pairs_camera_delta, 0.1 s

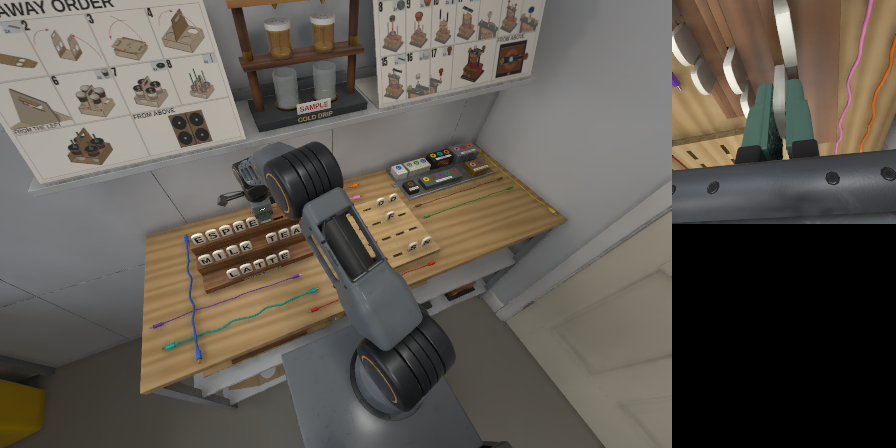R -229 -29 851, -3 57 82, -39 -76 51, 7. Base. Camera 804, 0 -62 -78

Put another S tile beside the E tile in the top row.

position x=-3 y=-2 z=+9 rotation rx=-0.3 ry=+0.2 rz=-0.2 grip=-7 | base forward=+0 left=+0 turn_left=+0.0
